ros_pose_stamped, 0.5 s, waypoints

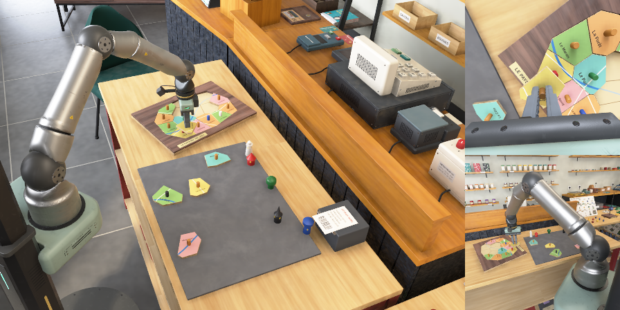R 612 -78 82, 0 0 -100, 76 65 0, 10. Base. Camera -535 -923 1134, 66 37 -65, 50 -87 1
pose: {position: {x: 0.6116, y: -0.0779, z: 0.0824}, orientation: {x: 0.420, y: 0.908, z: 0.000, w: 0.000}}
gripper: {position: 0.0104}
base: {forward: 0.0000, left: 0.0000, turn_left: 0.000}

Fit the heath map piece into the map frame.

pose: {position: {x: 0.6840, y: -0.0075, z: 0.0837}, orientation: {x: 0.666, y: 0.746, z: 0.000, w: -0.001}}
gripper: {position: 0.0003}
base: {forward: -0.0001, left: -0.0001, turn_left: 0.000}
